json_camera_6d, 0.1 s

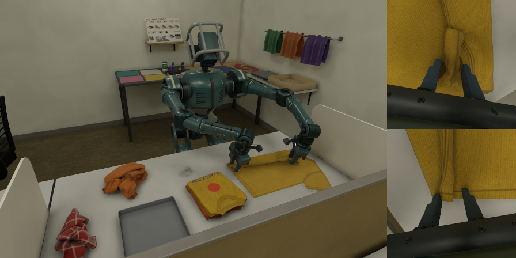R 197 179 1132, -13 69 71, 35 70 -62, 36. L 498 151 1185, -12 68 72, 17 -70 69, 36. Base. Camera 706, 0 -89 -46
{"right": {"position": [0.197, 0.179, 1.132], "rotation": [0.928, -0.162, 0.335, 0.347, 0.701, -0.624], "gripper": 0.036}, "left": {"position": [0.498, 0.151, 1.185], "rotation": [-0.978, -0.205, 0.035, 0.172, -0.701, 0.692], "gripper": 0.036}, "base": [0.000, 0.000, 0.000]}

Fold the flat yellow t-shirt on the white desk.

{"right": {"position": [0.196, 0.179, 1.132], "rotation": [0.928, -0.162, 0.335, 0.348, 0.692, -0.632], "gripper": 0.036}, "left": {"position": [0.498, 0.150, 1.186], "rotation": [-0.980, -0.196, 0.044, 0.169, -0.686, 0.707], "gripper": 0.036}, "base": [0.000, 0.000, 0.000]}
